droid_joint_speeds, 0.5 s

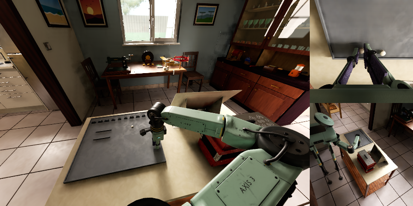R joints 76 103 -90 130 -80 82 -40, 584 -67 32, 0 0 -100, 100 6 0, 13. Torso joints 615. Base. Camera 243 -11 571, 81 -11 -58, -13 -99 0

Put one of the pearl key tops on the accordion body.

[0.18, 0.10, 0.28, -0.25, 0.27, 0.22, -0.38, 0.93, 0.000, 0.000, 0.000, 0.000]
